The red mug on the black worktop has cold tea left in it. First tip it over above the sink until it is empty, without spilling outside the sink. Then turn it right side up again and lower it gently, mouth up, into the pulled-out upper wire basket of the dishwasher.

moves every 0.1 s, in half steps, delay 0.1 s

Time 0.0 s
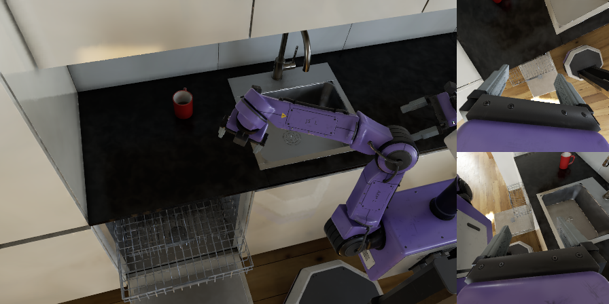C556 R640737446419559496491495599094e763731432 L510725415489596526592520467094e598686386

hold
L499502502
L493508512
L484522530503500500500
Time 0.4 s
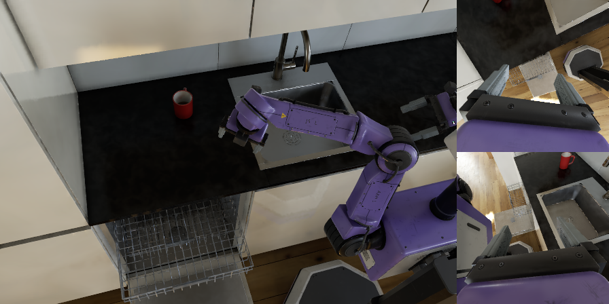C556 R640737446419559496491495599094e763731432 L510725415489596526592520467094e597686386

L474540553506502499500e470500509
L462562577507502498500e456500511
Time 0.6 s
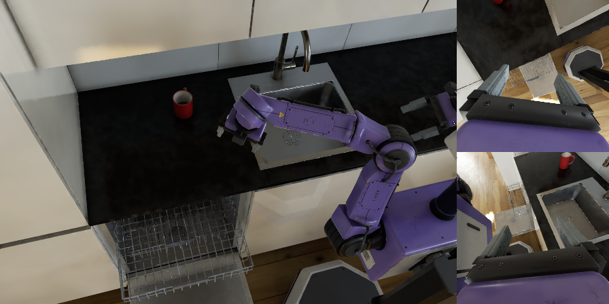C556 R641737446419559496491495599094e763731432 L508728419489596527592520467094e595687388

L455582599510502497500e440500514
L450600619514502498500e428504520
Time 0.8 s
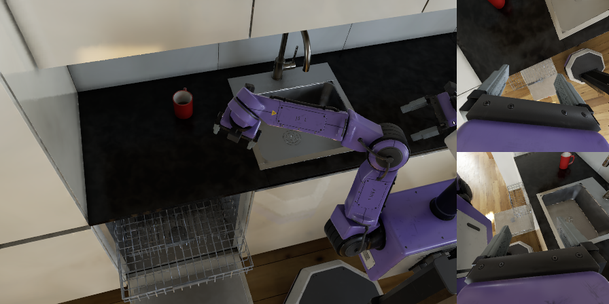C556 R641737446419559496491495599094e763731432 L505734426490595529592520467094e591687388

L454618637518502499500e419510526
L458632650524500498500e409518525
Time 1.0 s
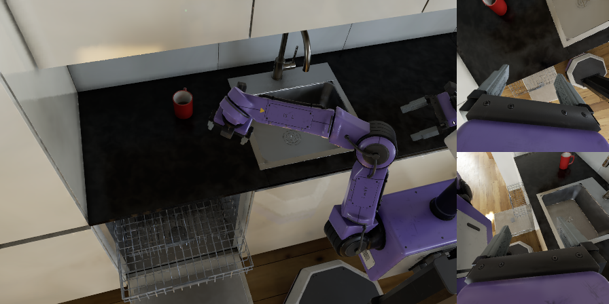C556 R640737446419559496491495599094e763731432 L500743437491594533592520467094e584687390

L467642662527498498500e401526526
L478644668532494497500e395534524
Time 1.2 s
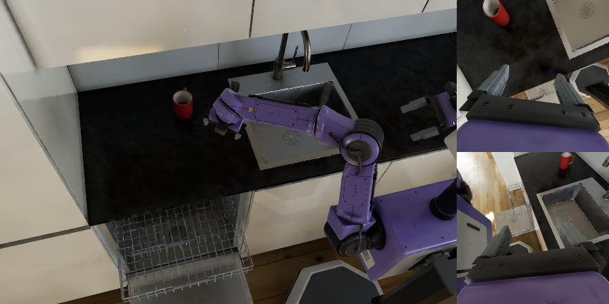C556 R641737446419559496491495599094e763731432 L497755450492592539592522469094e576689393

L486640670538488497500e390540521
L493630665542482495500e389548515
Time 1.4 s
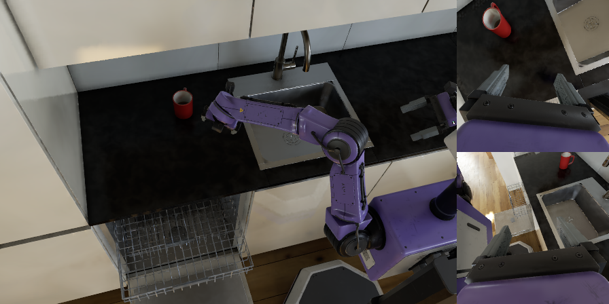C556 R640737446419559496491495599094e763731432 L496767465492588548593523473094e567692395

L496614654546474493500e390554511
L494594640547468491500e392562505
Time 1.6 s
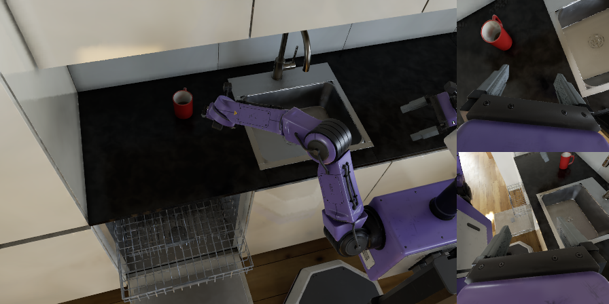C556 R640737446419559496491495599094e763731432 L495778478490581557595524481094e558697397

L488572623547460491500e397566495
L477552601546454490500e400568488
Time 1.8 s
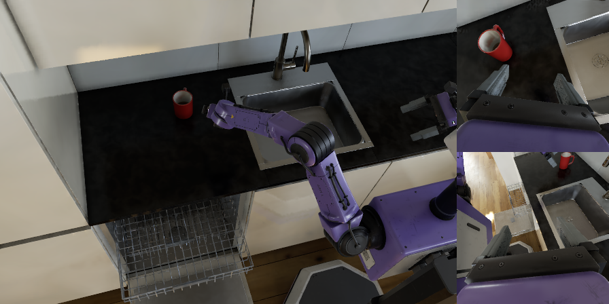C556 R640737446419559496491495599094e763731432 L495785489486574566597523494094e549702397

L464534578543448490500e408568481
L450520555539444490500e416568477
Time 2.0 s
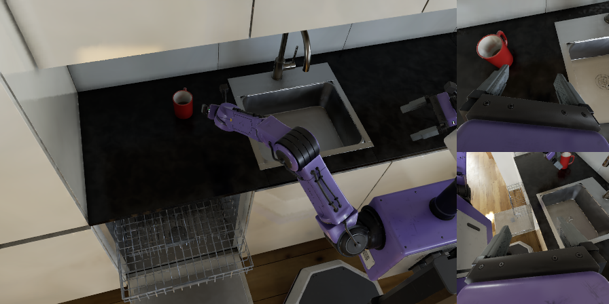C556 R640737446419559496491495599094e763731432 L492788497479566572597520511094e542708396

L440510532534442489500e424568474
L433504511530442488500e432564470
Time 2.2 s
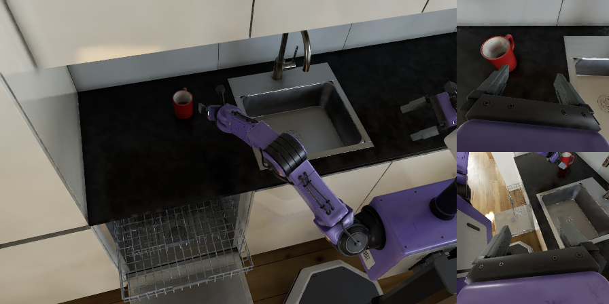C556 R640737446419559496491495599094e763731432 L488790500468559574595515529094e536713395

L431500494524446489500e442558470
L434500484520452490500e454550471
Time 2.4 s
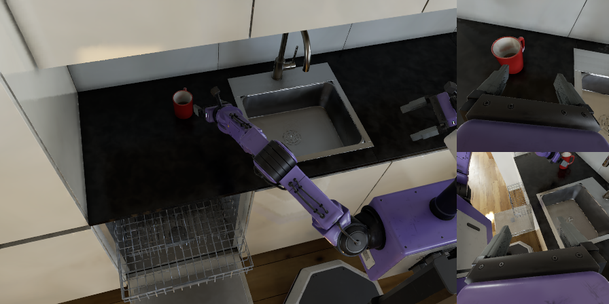C556 R640737446419559496491495599094e763731432 L482790500458555573589509545094e531718392

L443500478515458491500e464542477
L455500480511468493500e474532482
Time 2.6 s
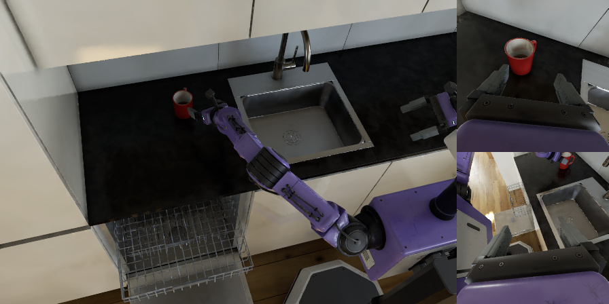C556 R640737446419559496491495599094e763731432 L477790499451552569583504556094e528722390

L470500484507478495500e483520486
L482500491504488498500
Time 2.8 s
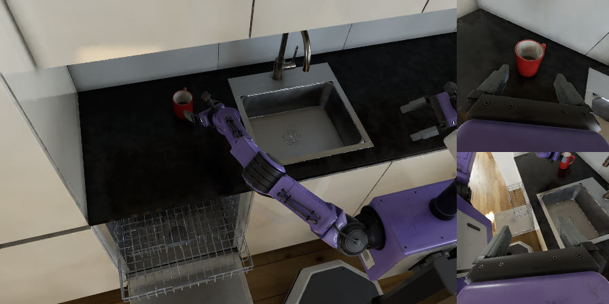C556 R640737446419559496491495599094e763731432 L474790497446552567578501562094e526724389

hold
hold
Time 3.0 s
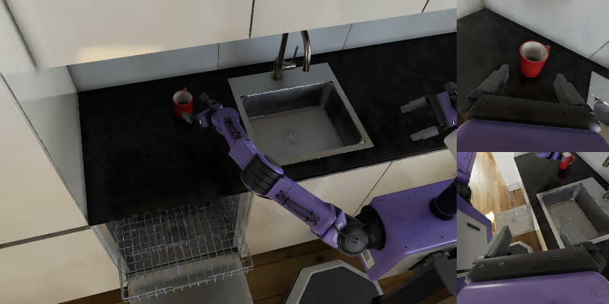C556 R640737446419559496491495599094e763731432 L473790497445552566577500564094e525725389

hold
L494506508
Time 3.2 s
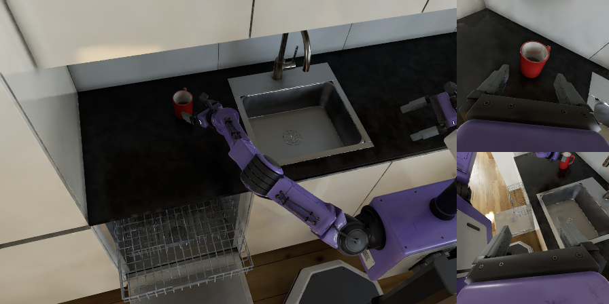C556 R640737446419559496491495599094e763731432 L473790497445551566577500564094e525725389

L486514515
L476526527
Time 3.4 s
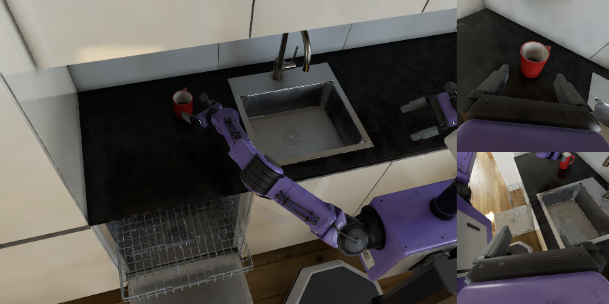C556 R641737446419559496491495599094e763731432 L472791497445551566577500564094e526726390

L469534537
L463540544
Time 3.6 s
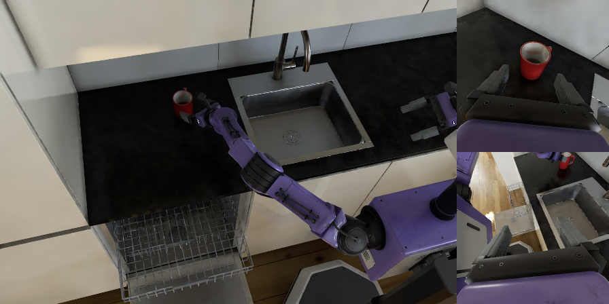C556 R640737446419559496491495599094e763731432 L469794500445552566577500564094e526728394

L459542549
L459542549
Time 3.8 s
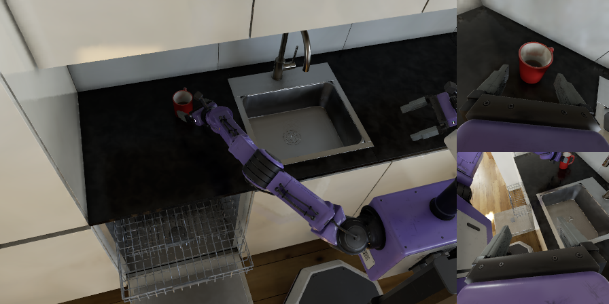C556 R640737446419559496491495599094e763731432 L466797504445552565577500564094e528733399

L462538549
L466532547
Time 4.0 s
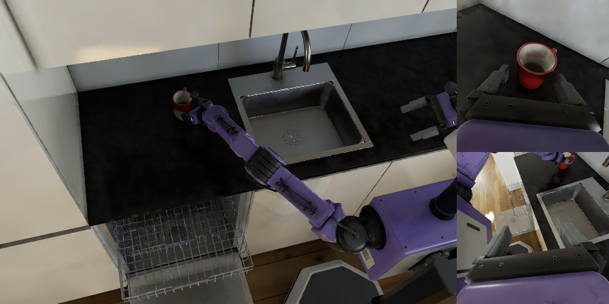C556 R640737446419559496491495599094e763731432 L462801508445552565577500564094e530738405

L471526541
L477520530
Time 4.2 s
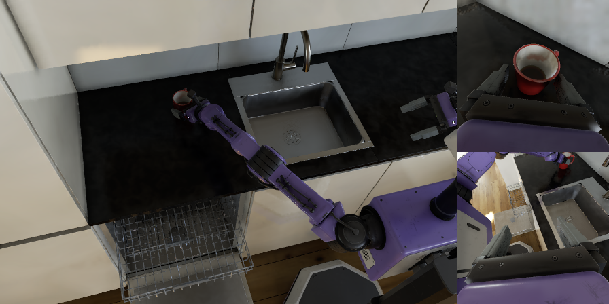C556 R641737446419559496491495599094e763731432 L460803512445552566577500564094e532746409

L482514516
L489508507
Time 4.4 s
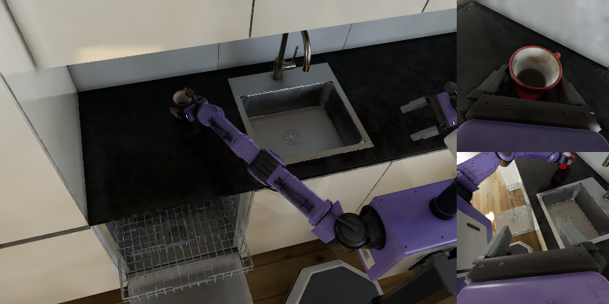C556 R640737446419559496491495599094e763731432 L458805514445552566577500564094e533752411

hold
hold
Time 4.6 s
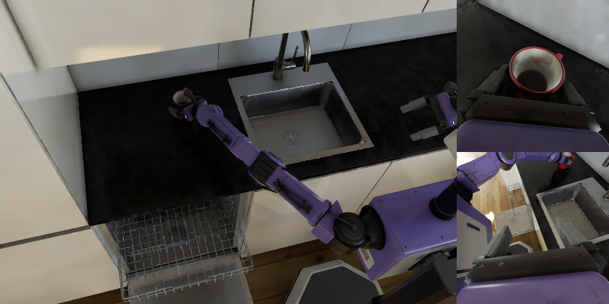C556 R640737446419559496491495599094e763731432 L458805514445552566577500564094e533754411

L499498502501500498460
L499500502501500498460
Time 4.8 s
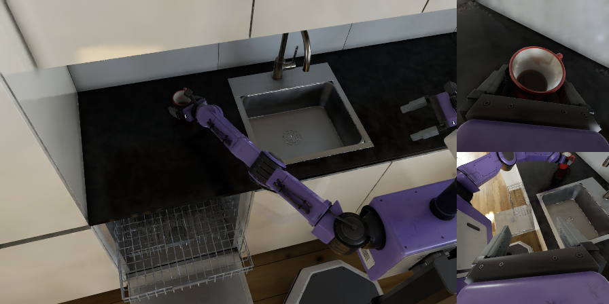C556 R640737446419559496491495599094e763731432 L458805514445551566577500564079e533754411

L498500499500500500460
L498500499500500500490
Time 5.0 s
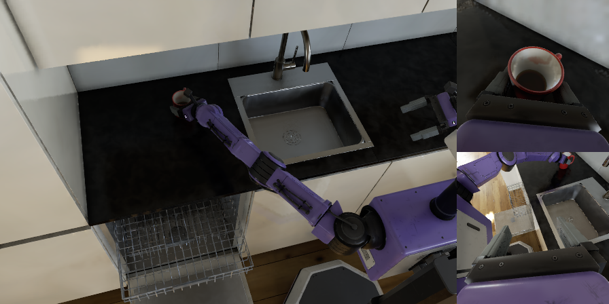C556 R641737446419559496491495599094e763731432 L458805514445552566577500564079e534755411

L498500499500500500490
L498492499500500500490
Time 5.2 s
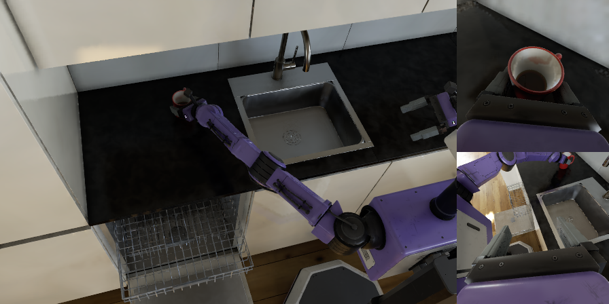C556 R641737446419559496491495599094e763731432 L458805514445552566577500564079e534755411

L501482498
L502464497
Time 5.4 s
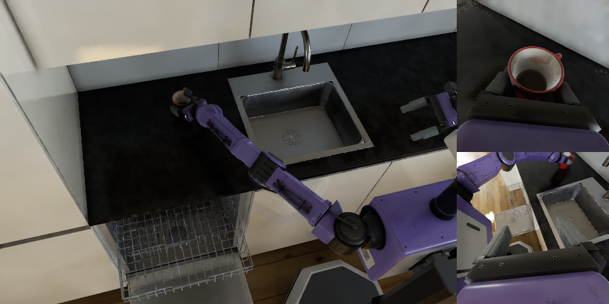C556 R640737446419559496491495599094e763731432 L457805514445552566577500564079e533754411

L507448495
L510446490
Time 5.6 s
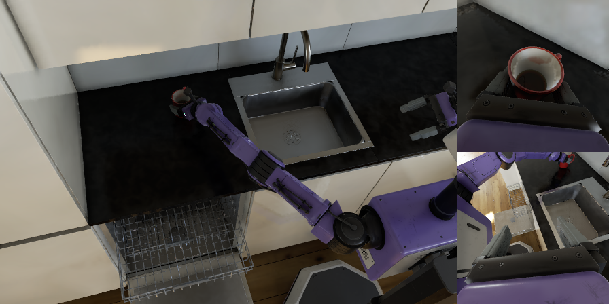C556 R640737446419559495491495599094e763731432 L458801514445552566577500564079e532750410

L513452487
L509470489
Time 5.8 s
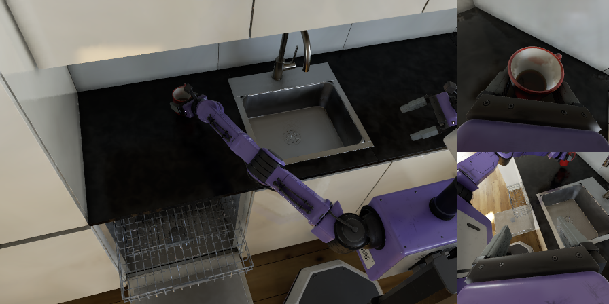C556 R640737446419559496491495599094e763731432 L459797513445552566577500564079e531745408

hold
hold
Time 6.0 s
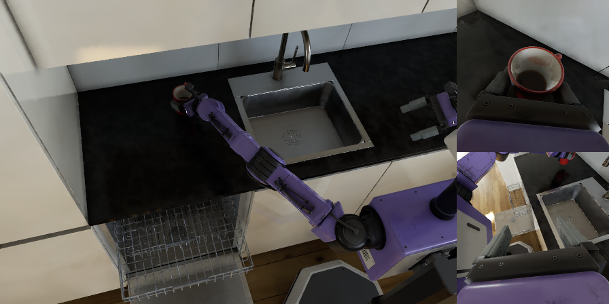C556 R640737446419559496491495599094e763731432 L459795512445552566577500564079e531743407

hold
hold
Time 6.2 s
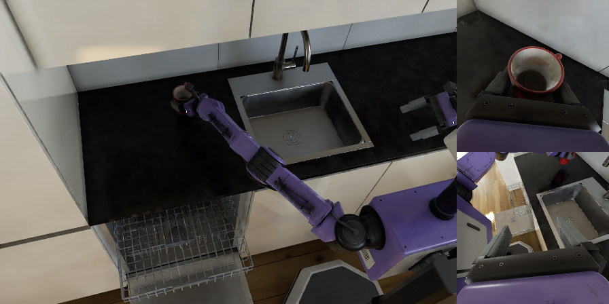C556 R640737446419559496491495599094e763731432 L459796512445552566577500564079e531743407

L501496498
L508496499
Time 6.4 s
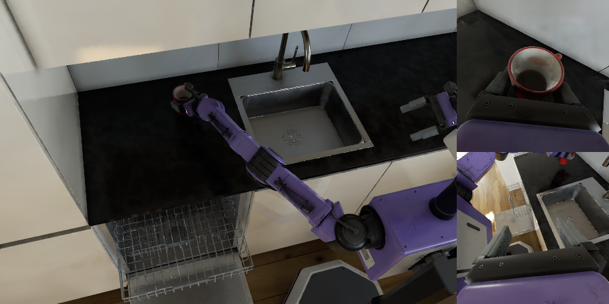C556 R640737446419559496491495599094e763731432 L459795512445552566577500564079e531743407

L522496497499502502500
L543496493498506503500
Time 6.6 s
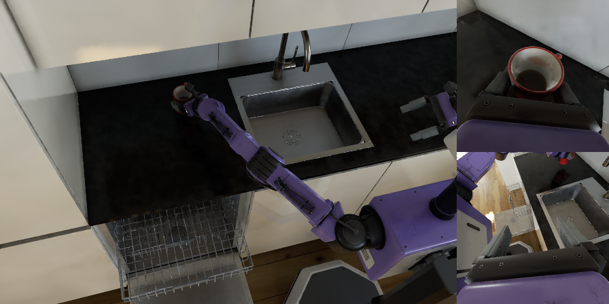C556 R640737446419559496491495599094e763731432 L460796512445552566577500564079e531742407

L564494489495508506500e522424497
L586496481492510507500e520418488
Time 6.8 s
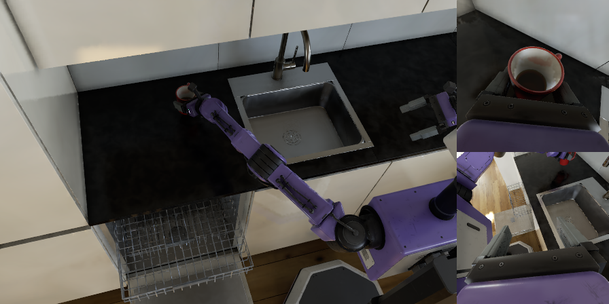C556 R640737446419559496491495599094e763731432 L465795512446552566578502562079e532736407

L607496477491512508500
L624498475490514510500
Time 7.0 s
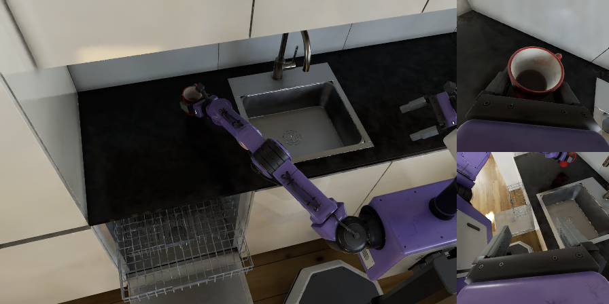C556 R640737446419559495491495599094e763731432 L473795510447552567580506560079e534729405

L637496478491516511500
L641496479491518511500
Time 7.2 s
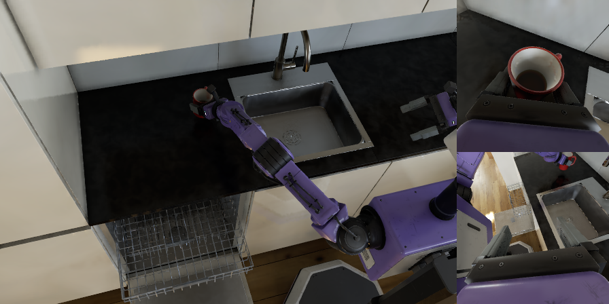C556 R640737446419559495491495599094e763731432 L483795508448553567582510556079e534724402

L644496478489518511500
L647496478489518511500e530446491
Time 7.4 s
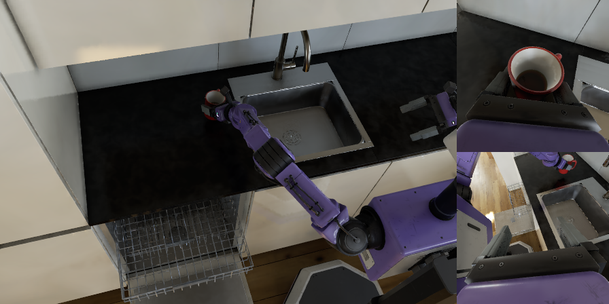C556 R640737446419559495491495599094e763731432 L495795506450553569585514551079e534720399

L647496478487518513500
L644496475485520516500
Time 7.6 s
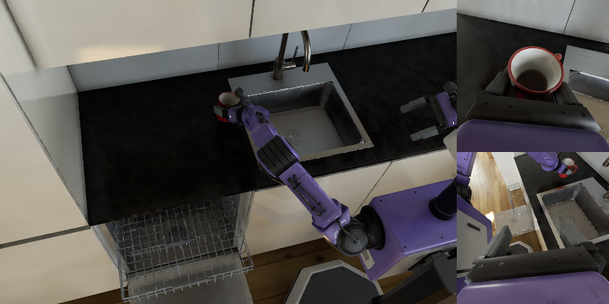C556 R640737446419559495491495599094e763731432 L507795504452554569587519546079e538715399

L640496477482522524500
L626496479479522530500
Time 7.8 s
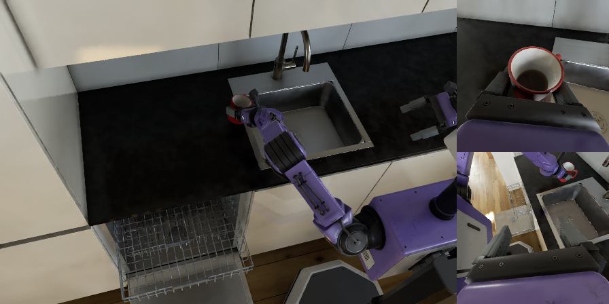C556 R640737446419559496491495599094e763731432 L519795502453554569588526540079e542711400

L605498483477522536500
L584498484476520537500
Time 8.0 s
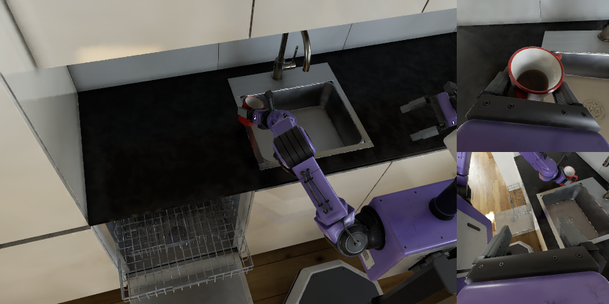C556 R640737446419559496491495599094e763731432 L528795501452554569587537532079e548707402

L568496487476520540500e585468531
L557496489476518540500e586474529
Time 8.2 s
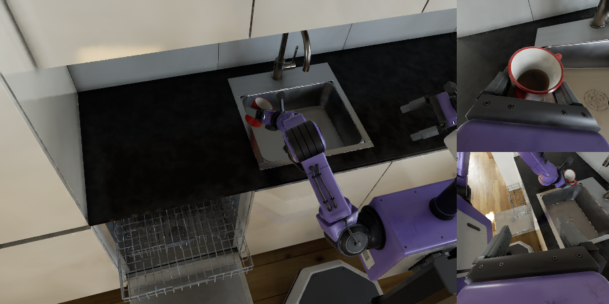C556 R640737446419559496491495599094e763731432 L534795500450554568584548524079e555705405

L551494489478518541500e587478528
L546496490478516541500
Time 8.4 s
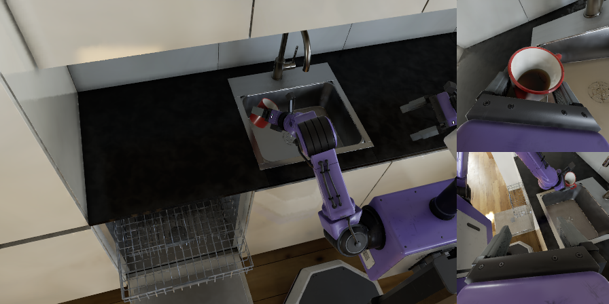C556 R640737446419559496491495599094e763731432 L539795499447552567579559516079e562703407

L542496492477516543500
L536494493478514544500
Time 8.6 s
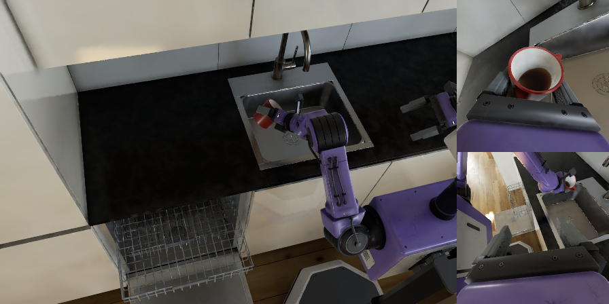C556 R640737446419559496491495599094e763731432 L543794498444550566571569508079e569702409

L531494493480514545500
L525492494483512545500
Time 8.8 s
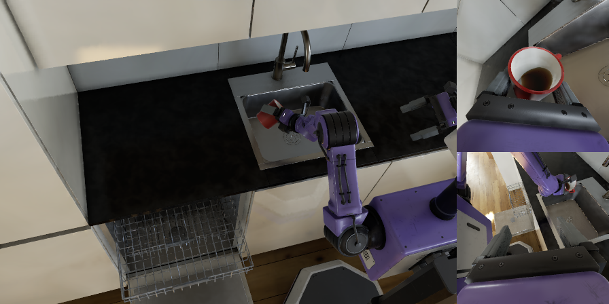C556 R640737446419559496491495599094e763731432 L545794498441546566562578501079e576702411

L519492495483512545500
L515492497483510545500e553514516
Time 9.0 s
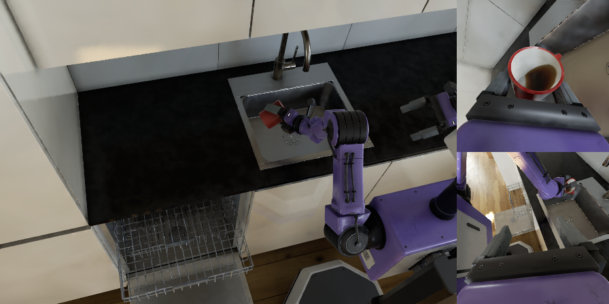C556 R640737446419559496491495599094e763731432 L547793498437542566551586494079e582702412

L511492496483508545500e532518517
L510492497484506546500e514520518
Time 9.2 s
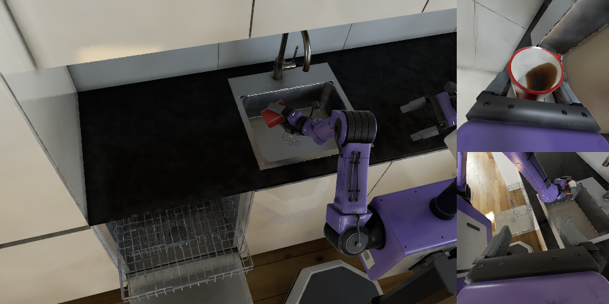C556 R641737446419559496491495599094e763731432 L548793497434537565539591488079e586704414

L508492496483504548500e508522519
L507492498483502548500e507526521
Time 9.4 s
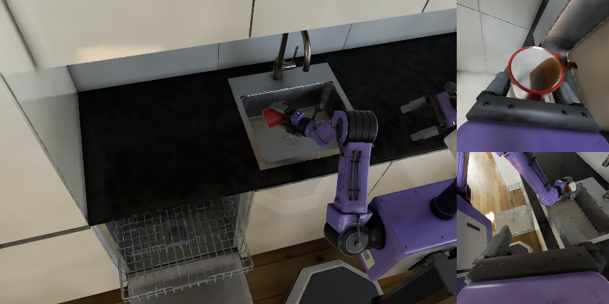C556 R640737446419559496491495599094e763731432 L549792497430531565526595483079e586705415

L505492497483500548500e508528522
L502490497484498546500e507528523
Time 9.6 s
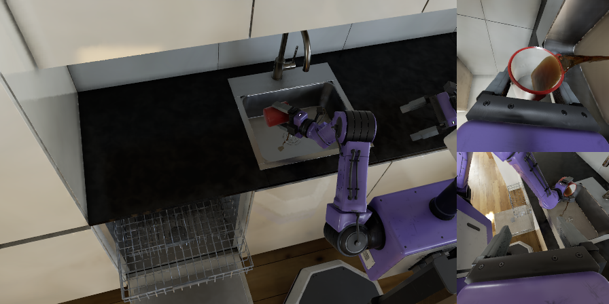C556 R640737446419559496491495599094e763731432 L549792497426524563513597478079e587708417

L502490497484498546500e507530523
L501490498485498545500e506530522
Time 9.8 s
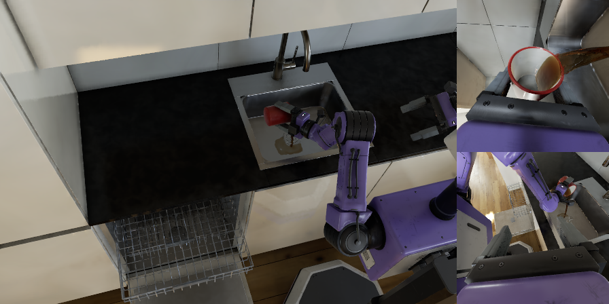C556 R640737446419559496491495599094e763731432 L549791497423517562500596474079e588710419

L501492498488498541500e507530521
L501492498490498535500e508526516
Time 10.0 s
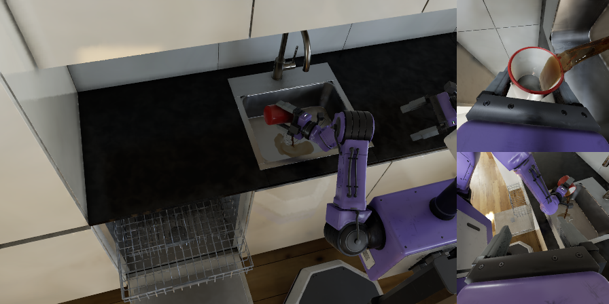C556 R640737446419559496491495599094e763731432 L549790497421510561488595470078e588713421

L501494498492498527500e507520513
L501494498495498519500
